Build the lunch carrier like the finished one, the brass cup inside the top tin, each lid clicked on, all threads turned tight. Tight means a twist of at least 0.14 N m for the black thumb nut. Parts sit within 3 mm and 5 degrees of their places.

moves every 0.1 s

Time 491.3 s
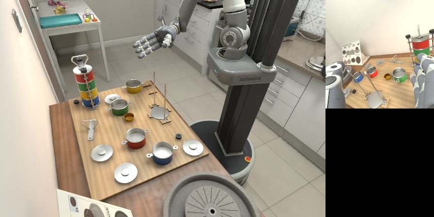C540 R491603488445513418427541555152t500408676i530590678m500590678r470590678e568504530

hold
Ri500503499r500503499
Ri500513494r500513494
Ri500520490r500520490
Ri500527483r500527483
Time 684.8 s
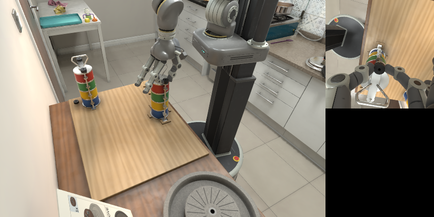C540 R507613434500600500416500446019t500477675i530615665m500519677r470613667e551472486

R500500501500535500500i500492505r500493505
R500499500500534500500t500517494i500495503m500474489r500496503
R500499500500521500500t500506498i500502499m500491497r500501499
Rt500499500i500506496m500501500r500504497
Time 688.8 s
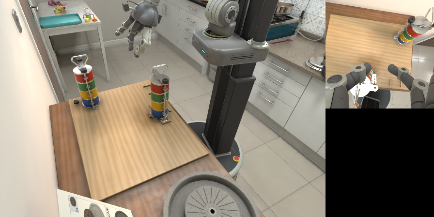C540 R475588451461591483453496588036t500469676i530622659m500529678r470622659e571468504

R484504511490515503500
R483503511490515503500
R482504511490515502500
R482505511491514502500
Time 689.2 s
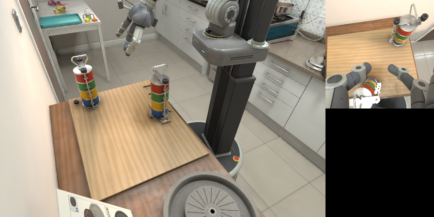C540 R467589455454586479475509596036t500469676i530622659m500529678r470622659e569468503

R488503507495508501500
hold
R500499500500500501500
hold
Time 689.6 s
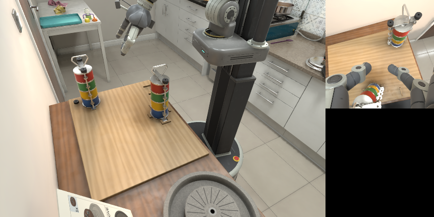C540 R464590457452585479481514597036t500469676i530622659m500529678r470622659e567468503

hold
hold
B499500497
B499500491
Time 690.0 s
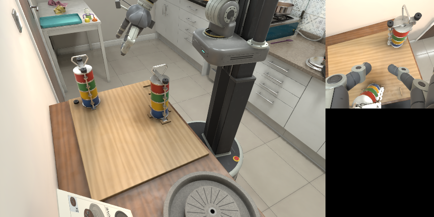C540 R464590457451585479482514597036t500469676i530622659m500529678r470622659e567468503

B498500485
B496500479
R500500501 B495500473
B495500467
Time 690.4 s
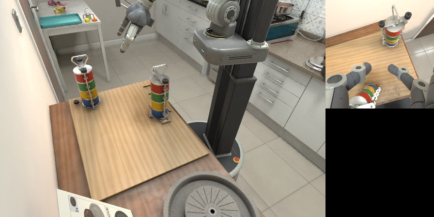C540 R463590465450585482487513598036t500469676i530622659m500529678r470622659e568468504

B494500462
B493500456
B492500451
R500500501 B491500447
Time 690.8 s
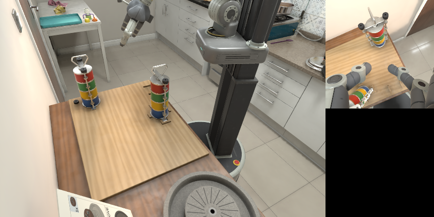C540 R461590483448585489500514599036t500469676i530622659m500529678r470622659e571468507

B490501442
B489501437
B488501434
B488501431
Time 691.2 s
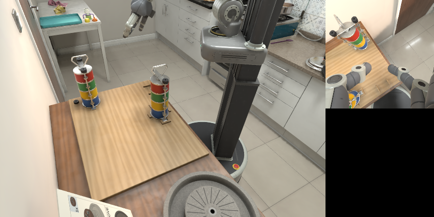C540 R463590508447585499519514597036t500469676i530622659m500529678r470622659e576468511

R501500500500501500500 B488501427
R500500501 B487501424
B487501421
B487501420
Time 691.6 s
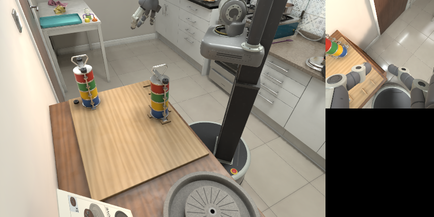C540 R472590537448585511542514590036t500469676i530622659m500529678r470622659e582468514

B486501418
B485501417
B486501415
B486501415
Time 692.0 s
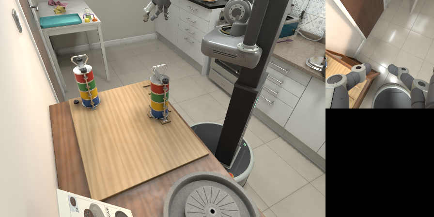C540 R489590566453585524563514576036t500469676i530622659m500529678r470622659e590468515

B486501415
B486501416
B486501417
B486501418
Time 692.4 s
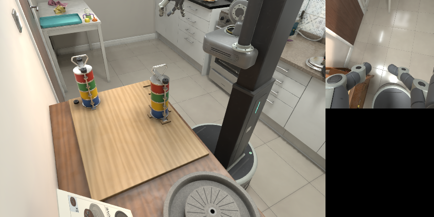C540 R513590589460585535580514558036t500469676i530622659m500529678r470622659e598468515

B486501420
B487501423
B487501425
B488501429
